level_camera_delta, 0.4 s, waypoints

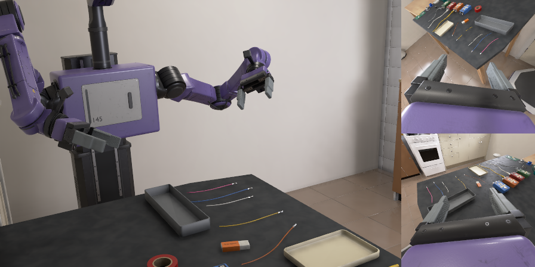R -241 289 992, 92 33 -20, -13 -22 -97, 94. L 160 277 1376, -17 52 -84, -82 40 41, 94. Camera 503, -1 27 96, 100 6 0

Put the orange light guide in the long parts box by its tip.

R500544500 L500544500
